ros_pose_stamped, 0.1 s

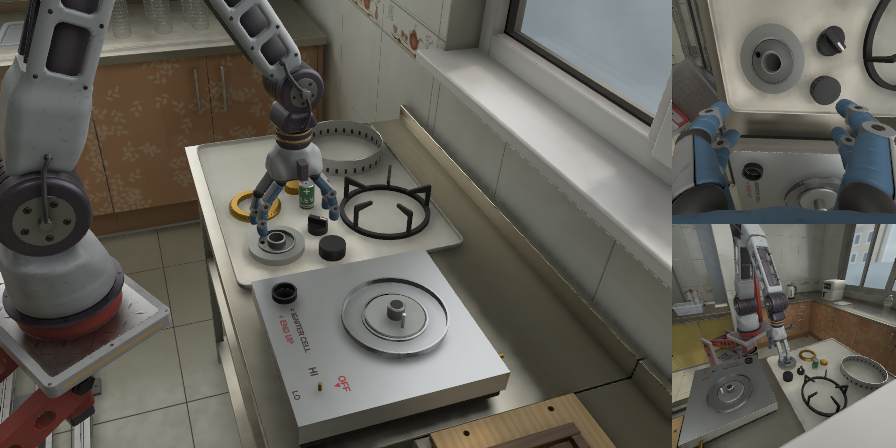R 664 -137 122, 0 0 -100, 89 -45 0, 119, tips 19 -69 147, 18 66 147, -18 66 147, -18 -65 147. Base. Camera 11 -777 775, 62 52 -59, 65 -76 3
pose: {position: {x: 0.6643, y: -0.1369, z: 0.1215}, orientation: {x: 0.853, y: 0.523, z: -0.002, w: 0.001}}
gripper: {position: 0.1193}
thumb: {thumb_x: 0.0187, thumb_y: -0.0691, thumb_z: 0.1468}
index: {index_x: 0.0184, index_y: 0.0663, index_z: 0.1468}
middle: {middle_x: -0.0184, middle_y: 0.0665, middle_z: 0.1473}
ring: {ring_x: -0.0184, ring_y: -0.0653, ring_z: 0.1468}
base: {forward: 0.0000, left: 0.0000, turn_left: 0.000}

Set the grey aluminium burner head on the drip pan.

pose: {position: {x: 0.6724, y: -0.0913, z: 0.0991}, orientation: {x: 0.927, y: 0.374, z: -0.002, w: -0.001}}
gripper: {position: 0.1180}
thumb: {thumb_x: 0.0187, thumb_y: -0.0672, thumb_z: 0.1472}
index: {index_x: 0.0184, index_y: 0.0655, index_z: 0.1463}
middle: {middle_x: -0.0184, middle_y: 0.0673, middle_z: 0.1468}
ring: {ring_x: -0.0184, ring_y: -0.0659, ring_z: 0.1468}
base: {forward: -0.0002, left: 0.0000, turn_left: 0.000}
